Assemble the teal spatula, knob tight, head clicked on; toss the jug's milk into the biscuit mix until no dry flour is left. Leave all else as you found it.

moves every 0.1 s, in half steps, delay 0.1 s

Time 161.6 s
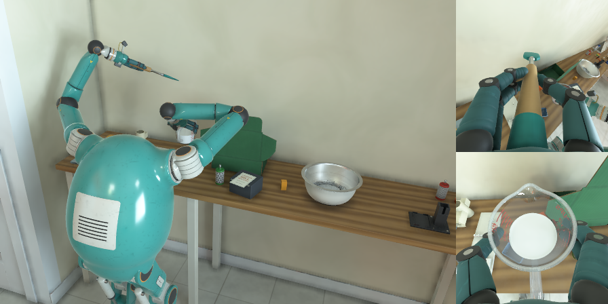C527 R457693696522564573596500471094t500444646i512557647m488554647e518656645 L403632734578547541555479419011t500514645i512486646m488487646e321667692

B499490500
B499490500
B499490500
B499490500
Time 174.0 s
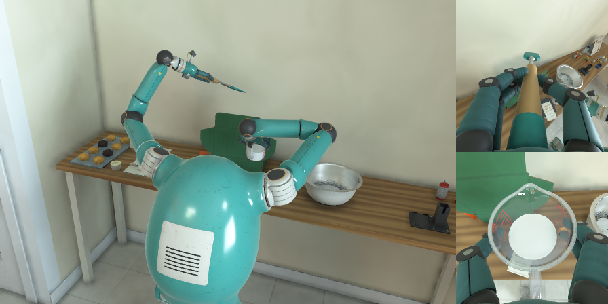C527 R540693657523564573596500470094t500444646i512557647m488554647e601656605 L487632696579547541554479419011t500515645i512486646m488487646e404667654

Lm500522490 B499493500
B499495500
B499496499
hold
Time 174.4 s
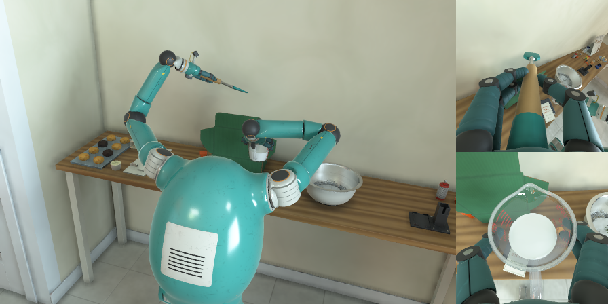C527 R543693655523564573596500470094t500444646i512557647m488554647e604656604 L489632694578547541554479419011t500515645i512486646m488487646e407667652

hold
B500499501
hold
B500498500
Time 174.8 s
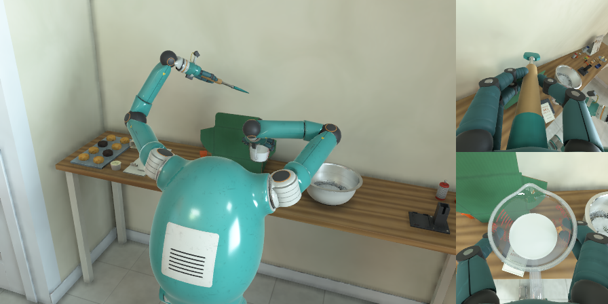C527 R544693655523564573596500470094t500444646i512557647m488554647e605656603 L490632694579547541554479419011t500515645i512486646m488487646e408667652

B500496499
B500495500
B499495500
B499494500
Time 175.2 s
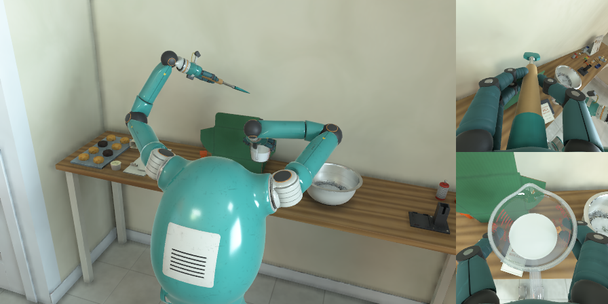C527 R545693654523564573596500470094t500444646i512557647m488554647e606656603 L491632693579547541554479419011t500515645i512486646m488487646e409667652

B499493500
B499492500
B499491500
B499490500
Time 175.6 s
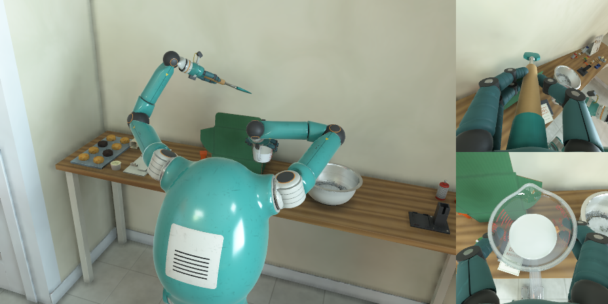C527 R548693653523564573596500470094t500444646i512557647m488554647e608656602 L494632692579547541554479419011t500515645i512486646m488487646e412667650

B499489500
B499488500
B499488500
B499487499
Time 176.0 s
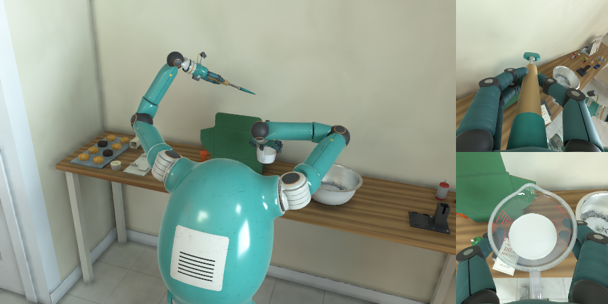C527 R552693651523564573596500470094t500444646i512557647m488554647e613656600 L498632690579547541554479419011t500515645i512486646m488487646e416667648

B498487499
B498486500
B498485500
B498485500
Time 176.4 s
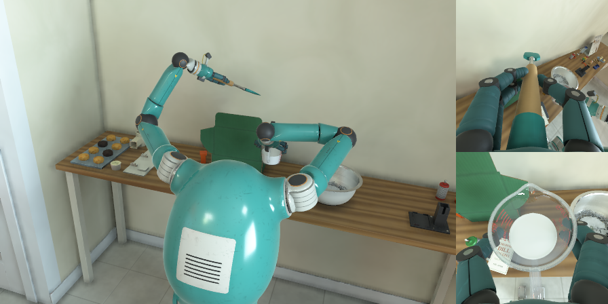C527 R557693648523564573595500470094t500444646i512557647m488554647e618656597 L504632688579547540554479418011t500515645i512486646m488487646e421667646

B498485500
B499484500
B499483500
B498483500
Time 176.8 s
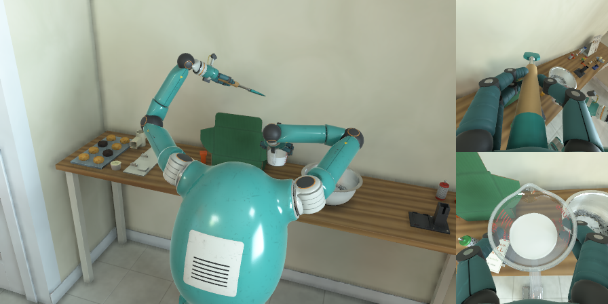C527 R563693645523564573595500470094t500444646i512557647m488554647e624656594 L510632685579547540554479418011t500515645i512486646m488487646e428667643

B498483499
B498483499
B498483500
B498483500
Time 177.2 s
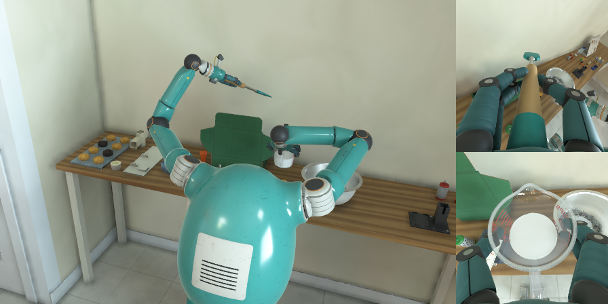C527 R571693642523564573595500470094t500444646i512557647m488554647e631656591 L517632681579547540554479418011t500515645i512486646m488487646e435667640

B498483500
B498482500
B498482500
B498483500
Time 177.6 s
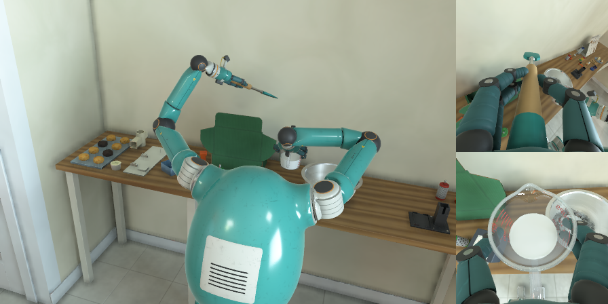C527 R577693639523564573595500470094t500444646i512557647m488554647e638656587 L524632678579547540554479418011t500515645i512486646m488487646e442667637

B498483499
B498483499
B498484500
B498484500
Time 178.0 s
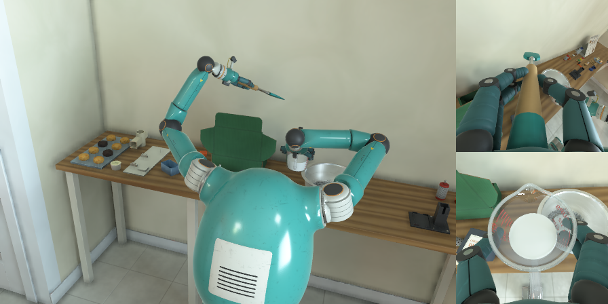C527 R584693635523564573595500470094t500444646i512557647m488554647e645656584 L531632675579547540554479418011t500515645i512486646m488487646e449667633

B499485500
B499485500
B498485500
B498486500
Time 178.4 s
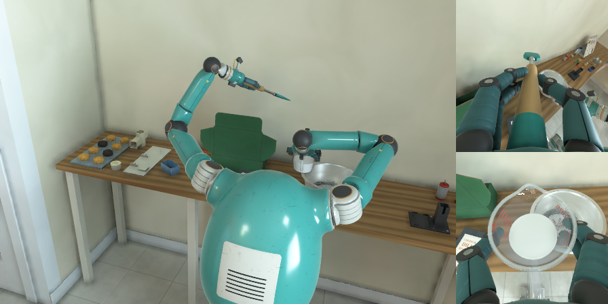C527 R591693632523564573595500470094t500444646i512557647m488554647e653656580 L538632672579547540554479418011t500515645i512486646m488487646e456667630

B499487500
B499487500
B498488499
B498489499
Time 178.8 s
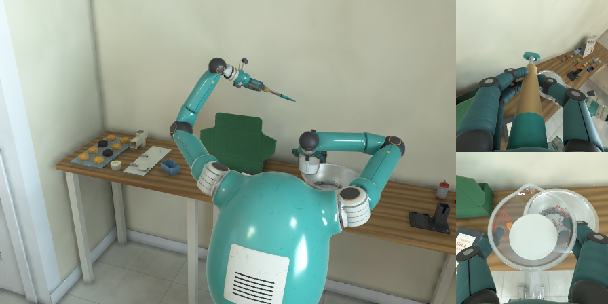C527 R596693630523564573595500470094t500444646i512557647m488554647e657656578 L543632669579547540554479418011t500515645i512486646m488487646e460667628

B499489500
B499490500
B499491500
B499492500
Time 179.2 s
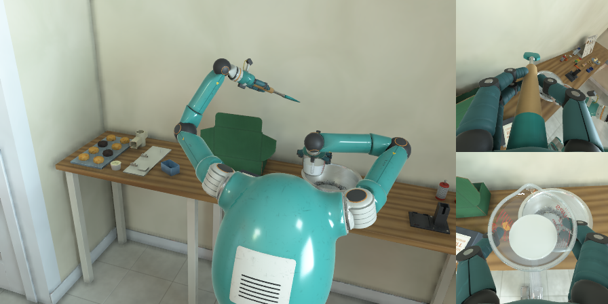C527 R601693627523564573595500470094t500444646i512557647m488554647e661656576 L547632667579547540554479418011t500515645i512486646m488487646e465667626

B499493500
B500494500
B500495500
B500496500
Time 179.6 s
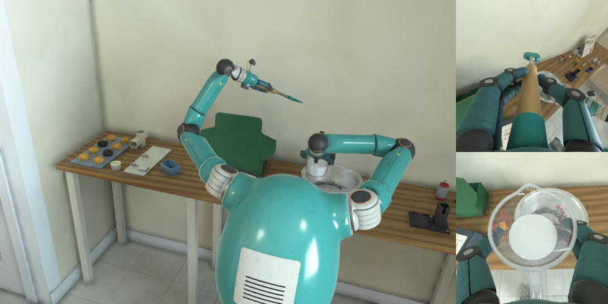C527 R603693626523564573595500470094t500444646i512557647m488554647e664656575 L550632665579547540554480418011t500515645i512486646m488487646e467667624

B499496500
hold
hold
hold
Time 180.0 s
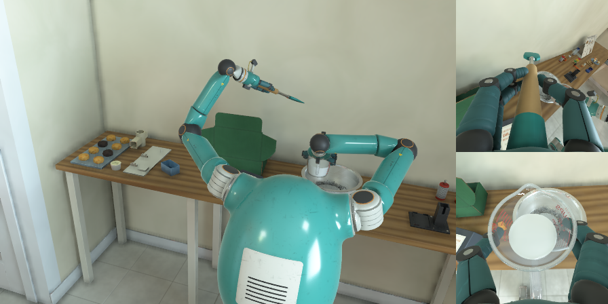C527 R605693625523564573595500470094t500444646i512557647m488554647e665656574 L552632665579547540554480418011t500515645i512486646m488487646e469667624

hold
hold
hold
R499498502497500501500
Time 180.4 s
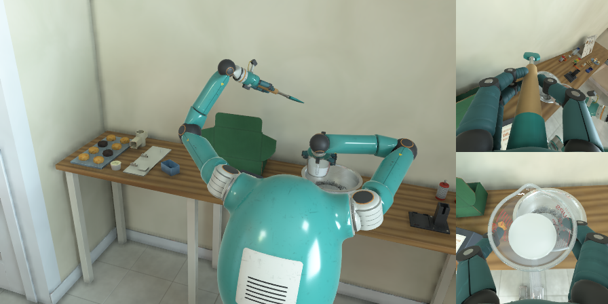C527 R605693626523564573595500470094t500444646i512557647m488554647e665656574 L551632665579547540554479418011t500515645i512486646m488487646e469667624

R497500510494500504500
R496504522489500508500
R497506530486500511500
R496510536482500514500
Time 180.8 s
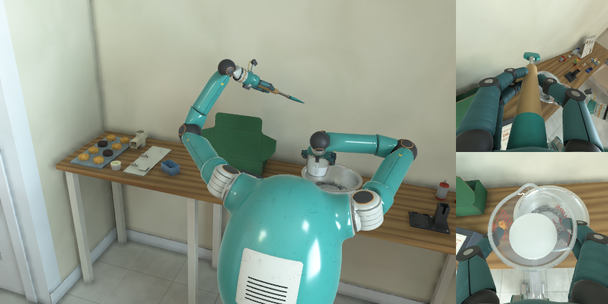C527 R604694628521568570595501470094t500444646i512557647m488554647e665657574 L551632665579547540554479418011t500515645i512486646m488487646e469667624

R496512536481500515500
R499510529481502515500
R507508517479506516500
R514506503479510516500
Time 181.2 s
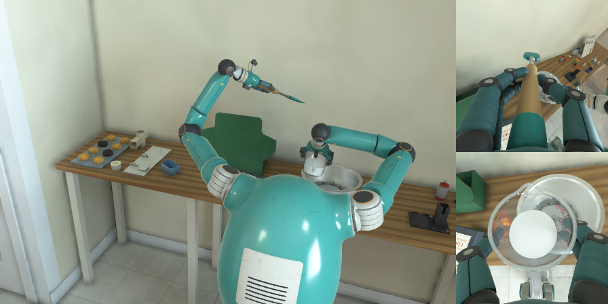C527 R604697635514579559595507468094t500444646i512557647m488554647e665661575 L551632665579547540554479418011t500515645i512486646m488487646e469667624

R519502489481512517500
R522502482481512517500
R522502482481514515500
R519502485483514516500
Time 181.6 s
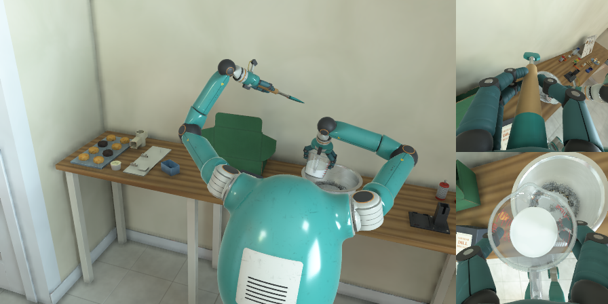C527 R608700634506590543590514458094t500444646i512557647m488554647e669664573 L551632665579547540554479418011t500515645i512486646m488487646e469667624

R515502487483512516500
R514502489483512516500
R513500491486512515500
R512502493486510515500
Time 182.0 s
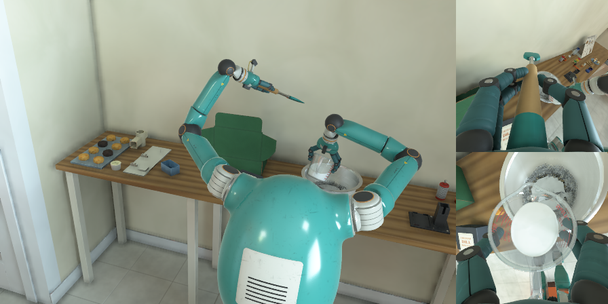C527 R611701631500594533584518448094t500444646i512557647m488554647e671665572 L551632665579547540554479418011t500515645i512486646m488487646e469667624

R509500495486510515500
R505500498487510514500
R504500502489508514500
R502498505489506514500
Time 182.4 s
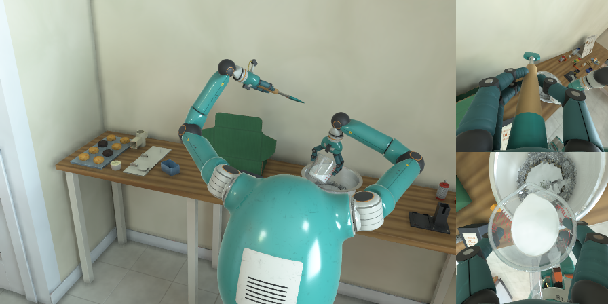C527 R613703630492597524577521440094t500444646i512557647m488554647e673667570 L551632665579547540554479418011t500515645i512486646m488487646e469667624

R503496508491506514500
R501498507491508514500
R502500505489508513500
R502500505489506513500
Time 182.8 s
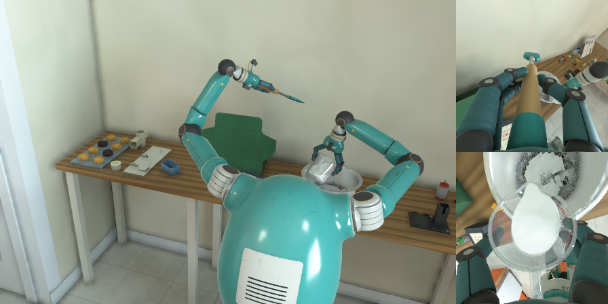C527 R614703632483597517571525434094t500444646i512557647m488554647e673670571 L551632665579547540554479418011t500515645i512486646m488487646e469667624

R502498505491506514500
R504498506490506515500
R504498506490506515500
R505500509491508514500
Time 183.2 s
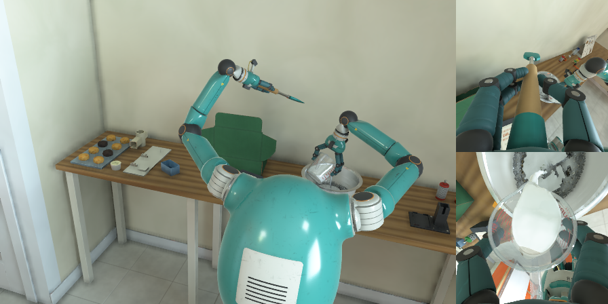C527 R614704633474596511565526429094t500444646i512557647m488554647e673672571 L551632665579547540554479418011t500515645i512486646m488487646e469667624

R505500509493508514500
R505500507492506516500
R506500505492506516500
R505500507491506514500
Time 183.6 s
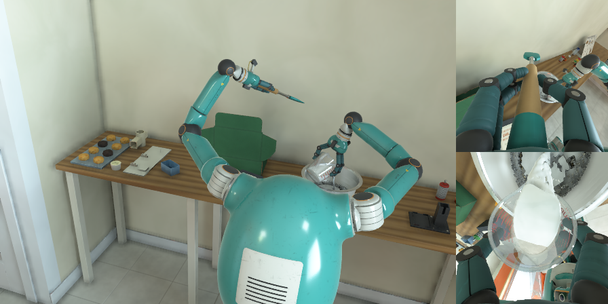C527 R615705635464593507559529424094t500444646i512557647m488554647e673675571 L551632665579547540554479418011t500515645i512486646m488487646e469667624

R505502507491506514500
R504502506492508516500
R506502505492508516500
R508498506492508516500
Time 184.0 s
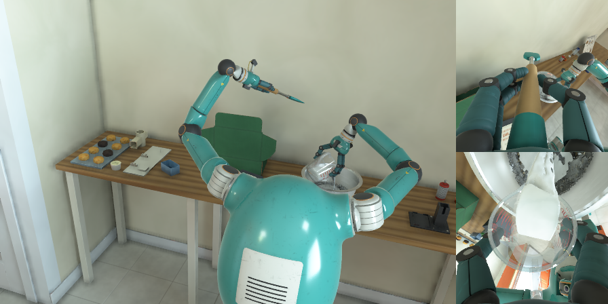C527 R615706637454589504551530419094t500444646i512557647m488554647e674678571 L551632665579547540554479418011t500515645i512486646m488487646e469667624

R510498507491508518500
R509498509490508520500
R510500507490508520500
R512498508492508521500
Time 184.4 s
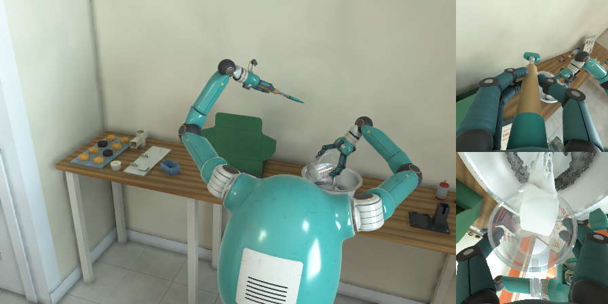C527 R617707638443582501542531415094t500444646i512557647m488554647e674681570 L551632665579547540554479418011t500515645i512486646m488487646e469667624

R512498508492510521500
R512500508492510521500
R513500506494508522500
R514502507493510523500
